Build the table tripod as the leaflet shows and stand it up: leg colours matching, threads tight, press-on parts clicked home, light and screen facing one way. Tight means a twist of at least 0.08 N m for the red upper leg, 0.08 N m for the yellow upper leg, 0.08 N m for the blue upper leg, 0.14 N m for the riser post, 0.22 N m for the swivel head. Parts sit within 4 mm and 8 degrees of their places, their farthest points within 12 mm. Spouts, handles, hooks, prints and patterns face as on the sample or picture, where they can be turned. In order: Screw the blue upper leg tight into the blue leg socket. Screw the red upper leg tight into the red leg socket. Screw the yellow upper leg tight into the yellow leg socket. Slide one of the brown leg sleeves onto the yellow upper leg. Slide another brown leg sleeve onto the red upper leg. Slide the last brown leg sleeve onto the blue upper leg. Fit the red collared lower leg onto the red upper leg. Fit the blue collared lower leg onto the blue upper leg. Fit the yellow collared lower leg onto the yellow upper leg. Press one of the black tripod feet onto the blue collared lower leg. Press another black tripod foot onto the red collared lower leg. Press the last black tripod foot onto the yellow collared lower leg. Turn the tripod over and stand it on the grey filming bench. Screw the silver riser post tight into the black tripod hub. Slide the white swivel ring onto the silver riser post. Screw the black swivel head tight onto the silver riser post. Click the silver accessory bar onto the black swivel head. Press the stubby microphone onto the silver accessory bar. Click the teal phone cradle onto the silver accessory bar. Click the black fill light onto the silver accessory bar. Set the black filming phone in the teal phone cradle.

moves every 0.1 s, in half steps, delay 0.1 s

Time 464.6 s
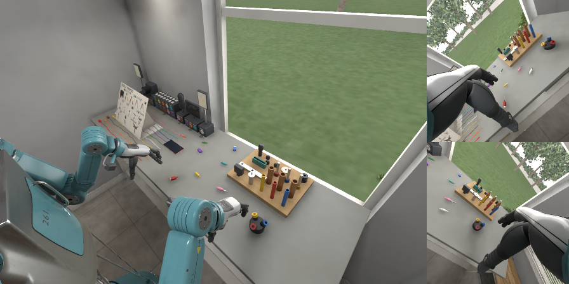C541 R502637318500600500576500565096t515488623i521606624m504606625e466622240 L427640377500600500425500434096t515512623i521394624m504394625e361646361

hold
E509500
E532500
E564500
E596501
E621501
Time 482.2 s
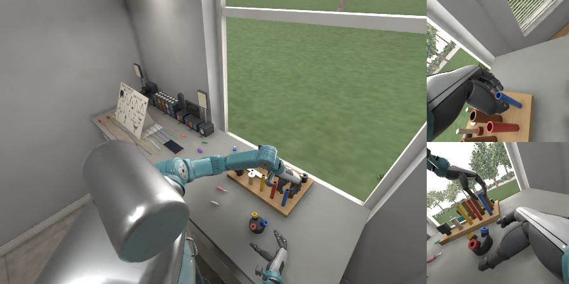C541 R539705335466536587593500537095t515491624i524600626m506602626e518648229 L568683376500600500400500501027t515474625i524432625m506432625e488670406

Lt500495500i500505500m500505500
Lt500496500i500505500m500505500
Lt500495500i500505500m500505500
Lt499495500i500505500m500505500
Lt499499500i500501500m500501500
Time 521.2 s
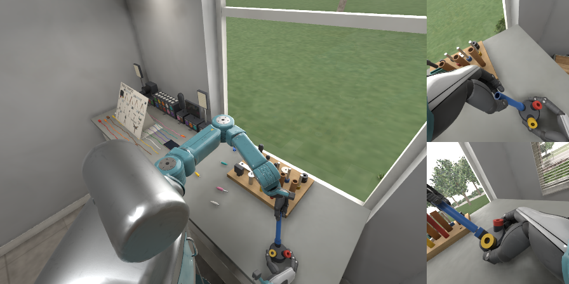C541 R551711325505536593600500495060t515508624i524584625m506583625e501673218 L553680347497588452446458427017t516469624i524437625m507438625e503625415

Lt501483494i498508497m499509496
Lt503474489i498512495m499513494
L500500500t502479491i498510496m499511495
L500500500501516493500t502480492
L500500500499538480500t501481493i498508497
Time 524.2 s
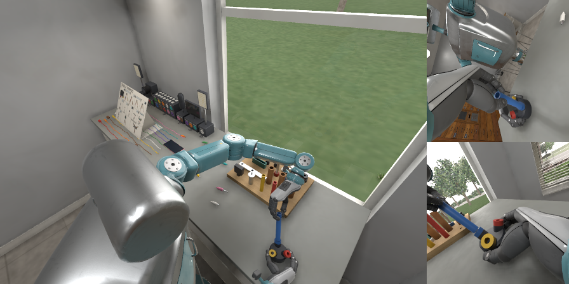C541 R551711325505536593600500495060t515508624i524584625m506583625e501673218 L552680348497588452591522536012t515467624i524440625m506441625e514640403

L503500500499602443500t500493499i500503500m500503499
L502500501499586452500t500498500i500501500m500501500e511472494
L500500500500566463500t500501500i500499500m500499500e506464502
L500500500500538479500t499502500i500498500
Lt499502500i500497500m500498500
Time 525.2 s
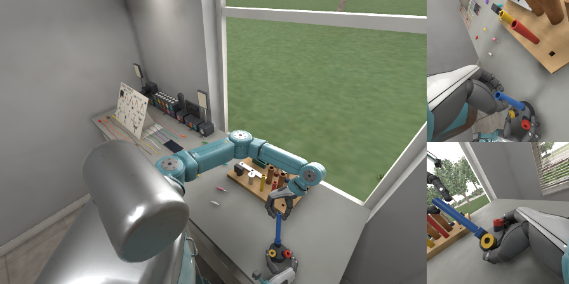C541 R551711325505536593600500495060t515508624i524584625m506583625e501673218 L552680347497588453584476451023t515473625i524434625m506435625e519633398

L500500500502492504500
L500500500501474514500
L500502500501450527500e500504500
L499502502502424541500
L499500502502408549500
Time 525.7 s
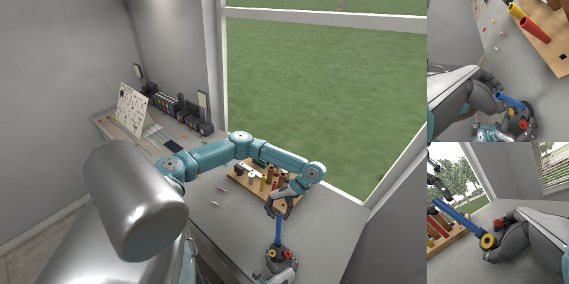C541 R551711325505536593600500495060t515508624i524584625m506583625e501673218 L552681347497588453594486468027t515475625i524432625m506432625e519633398

L499500502502402552500
L499500502504400554500e463512540
L499500502504400554500
L499500502502400552500
L498500499502400552500e430498563
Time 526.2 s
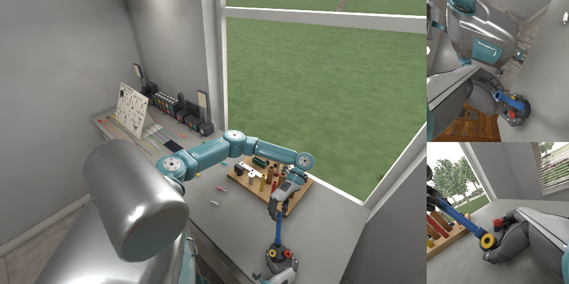C541 R551711325505536593600500495060t515508624i524584625m506583625e501673218 L552681348497589454578531554028t515475625i524432625m506432625e511638406

L498498499502400552500
L497500500502400552500
L497500500502400552500
L498500499502400552500
L498500499502408547500e439462532
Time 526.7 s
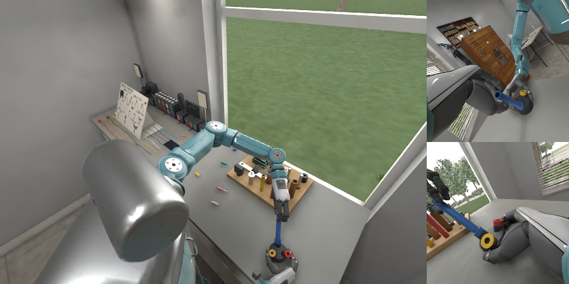C541 R551711325505536593600500495060t515508624i524584625m506583625e501673218 L552681348497589454484545588028t515475625i524432625m506432625e491635422

L498498499501430535500
L498498499501450527500
L498500499502456523500
L500498497502456523500
L500498497500456524500
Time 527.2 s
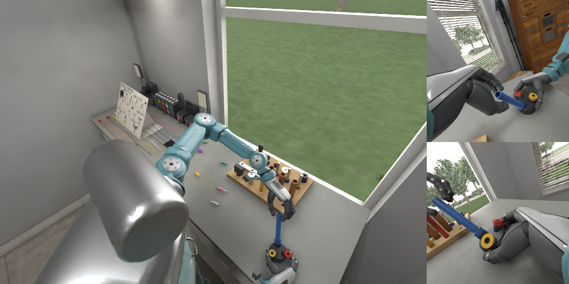C541 R551711325505536593600500495060t515508624i524584625m506583625e501673218 L552681347497589454423527558028t515475625i524432625m506432625e481628426

L498500499500456524500
L500500500502456523500
L503498500502456523500
L503498500502452525500
L501500498503436534500
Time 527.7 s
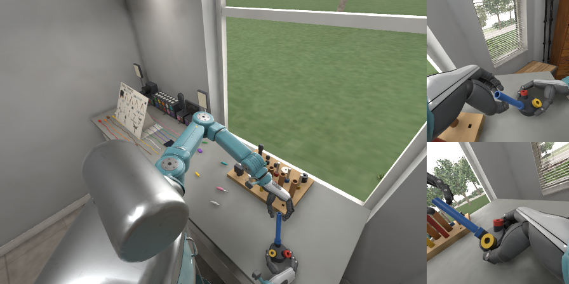C541 R551711325505536593600500495060t515508624i524584625m506583625e501673218 L552680347497589454403508523028t515475625i524432625m506432625e480627427

L503500500502420541500t500497500i500501500m500501500e550494482
L503500500502408547500t500494500i500505500m500505500
L503500500502404552500t500494500
L500500500503416545500t500495500i500505500m500505500
L500500500503436534500i500501500m500501500
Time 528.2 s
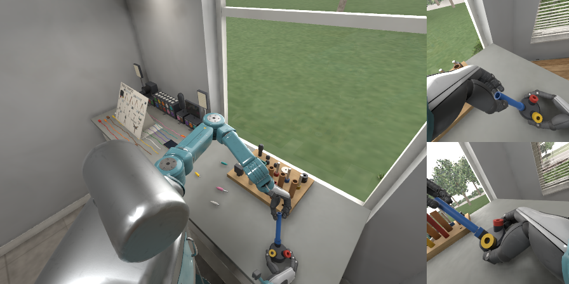C541 R551711325505536593600500495060t515508624i524584625m506583625e501673218 L552680347497588453412475460021t515471625i524435625m506435625e495626420

L498500499501464520500t501486495i499507498m500506497
Lt503474490i498512496m500512495
L500500500500498503500t503474488i498513495m499513494
Lt503479491i498512496m499511496
L500500500t503480492i498511496
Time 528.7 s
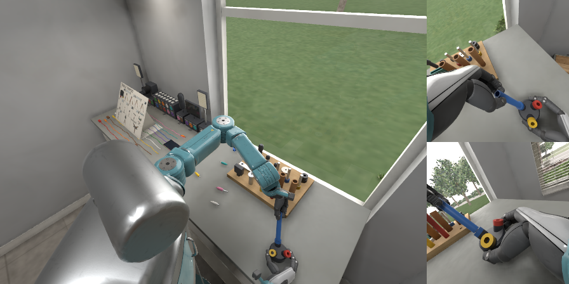C541 R551711325505536593600500495060t516508624i524584625m506582625e501673218 L552680347497588453441460430009t515463623i524440625m506439624e503626415

L500500500500502500500t503482493i498510497m500510496
L500500500499518492500t503484494i498509497m500508496
L500502500497538479500t502486495i498507497m500507497
L499502502496564465500t501492497i499505498m500504498
L497500500495586454500t500494498i499504499m500502499
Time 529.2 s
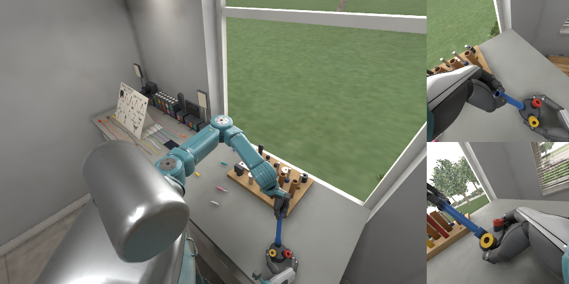C541 R551711325505536593600500495060t516508624i524584625m506582625e501673218 L552680347497588453429464439009t516464623i524439625m506440624e499626418

L497500500496590452500t500492498i499505499m500503499
Rt500521498m501491498 L499500502497584455500t500488496i499507498m500505498
L500500500496576459500t500484494i499509497m500507497
L500500500496560468500t500485495m500506498
L500500500497548473500
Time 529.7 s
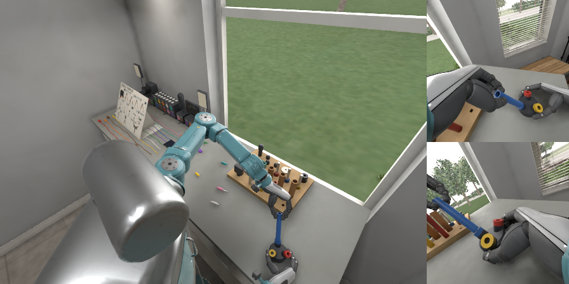C541 R551711325505536593600500495060t515508624i524584625m507582625e501674218 L552680347496588453400500509009t516464623i524440625m506440624e482627426

L500500500497544476500i498508498
L500500500500542476500t500487496i498507498
L502502501500542476500t500489496m500505498
L500502500498544477500t499490497i499506498m500504499
L501500498498544477500t499492497i499505498m500503499
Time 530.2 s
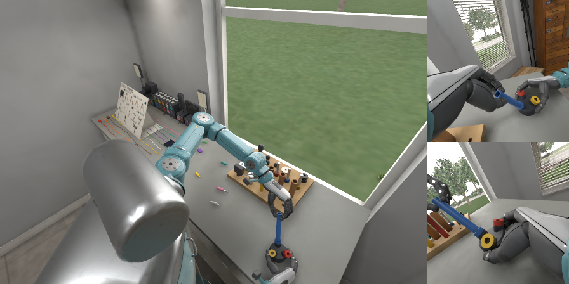C541 R551711325505536593600500495060t515508624i524584625m507582625e501673218 L552681347496588453415522548009t516464624i524440625m506440624e480628427

L501500498498544477500t499492498
L498500499498546475500t499494498i499504499m500502499e519524490
L498500499497562466500t499493498
L500502500497582455500e548548472
L501500498495596448500
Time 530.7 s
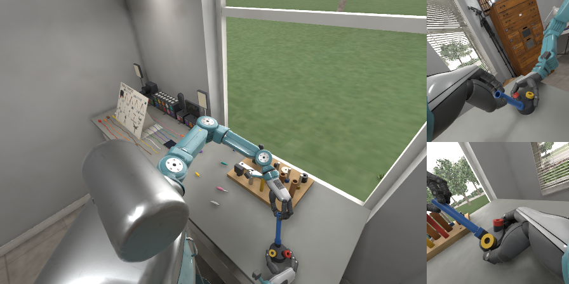C541 R551711325505536593600500495060t515508624i524584625m507582625e501673218 L552681347496588453452539578010t515465624i524440625m506440625e485633424

L500502500496600446500
L500500500497600445500t499493498
L501502498499600446500t499494498e582512436
L501502498499602446500
L500502500500602445500e572484438
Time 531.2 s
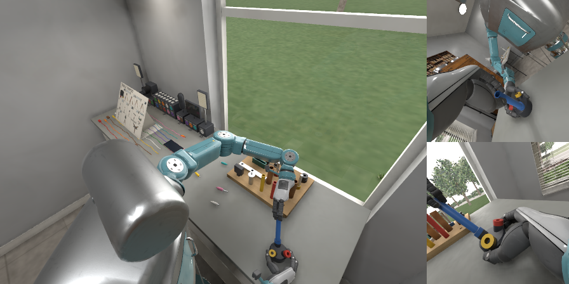C541 R551711325505536593600500495060t515508624i524584625m507582625e501673218 L552681347497588452550543575010t515465624i524440625m506440625e504643411

L500500500500600445500
Rt502521498m499491498 L501500498500600445500t500492498
L501502498500602445500t500491498e532478466
L503502500500600445500t500492498m500503499e522462484
L502500501499584452500t500497499i500502500m500501500
